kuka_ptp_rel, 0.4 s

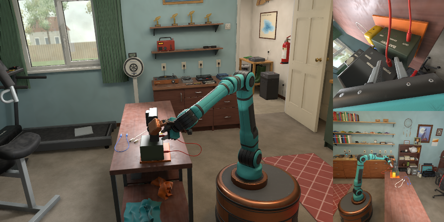R joints -41 9 96 -54 82 41, 692 303 152, 51 -62 -59, 4 71 -71, 32. Base. Camera 769 1656 734, -7 -95 -31, -99 9 -5

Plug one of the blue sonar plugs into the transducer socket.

PTP_REL {A1 -3.74, A2 -2.57, A3 -0.49, A4 1.13, A5 5.31, A6 0.58}
